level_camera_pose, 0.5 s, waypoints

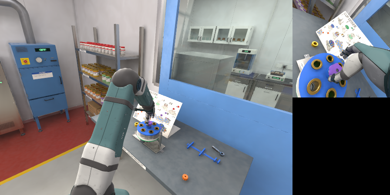R 52 554 859, 3 99 10, 30 -10 95, 81, tips 19 -3 124, 21 93 125, 4 93 126. Base. Camera 729, 2 40 92, 100 -5 0
R513638465503599510530490595081t500500500i500500500m500500500 B500500500

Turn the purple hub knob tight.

R511638468503599510529489595066t497515501
